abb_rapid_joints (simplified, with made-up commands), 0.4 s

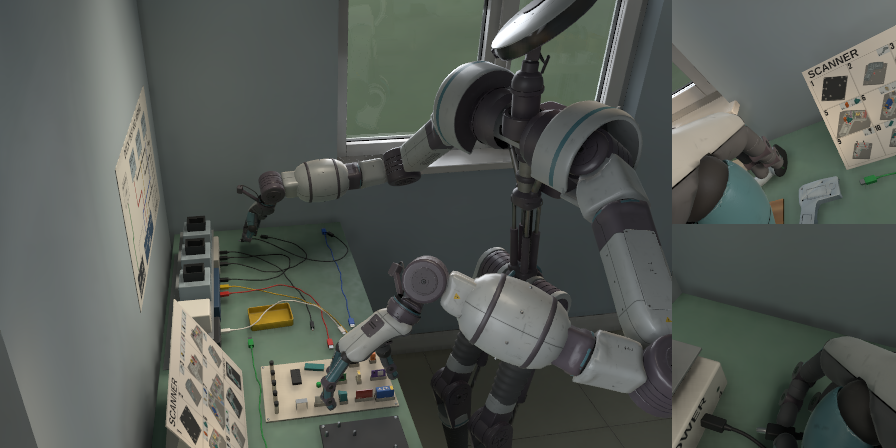R joints -4 47 15 85 27 -73 109, 472 -773 782, 43 18 -89, -32 -88 -33, 0, tips 26 44 133, 31 70 135, 9 55 79. L joints 42 57 -38 123 40 -81 48, 604 274 1053, 0 0 -100, -100 0 0, 119, tips 21 14 152, 30 -130 154, 6 -130 154. Torso joints 569. Base. Camera 1069 1058 1911, -40 -78 -49, -89 46 1
T_ROB_R: MoveAbsJ [-4.1,46.6,15.3,84.7,26.7,-73.5,109.0], v10, fine, tool0;
T_ROB_R: g_MoveTo 0.0;
T_ROB_R: Set_thumb [25.5,43.6,133.0];
T_ROB_R: Set_index [31.4,69.6,135.2];
T_ROB_R: Set_middle [8.9,55.0,78.8];
T_ROB_L: MoveAbsJ [41.8,57.0,-38.0,122.8,40.5,-80.9,48.2], v10, fine, tool0;
T_ROB_L: g_MoveTo 119.0;
T_ROB_L: Set_thumb [21.4,13.5,151.9];
T_ROB_L: Set_index [29.9,-129.6,153.6];
T_ROB_L: Set_middle [5.8,-130.1,154.5];
Set_torso [569.2];
Set_base [0.0,0.0,0.0];

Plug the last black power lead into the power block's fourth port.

T_ROB_R: MoveAbsJ [7.3,44.7,11.4,70.1,23.7,-71.2,110.7], v200, fine, tool0;
T_ROB_R: Set_thumb [26.5,60.2,124.1];
T_ROB_R: Set_index [30.1,53.7,125.1];
T_ROB_R: Set_middle [8.9,55.0,78.7];
T_ROB_L: MoveAbsJ [41.7,57.1,-37.9,122.9,40.5,-80.8,48.3], v10, fine, tool0;
T_ROB_L: Set_thumb [21.3,13.5,151.9];
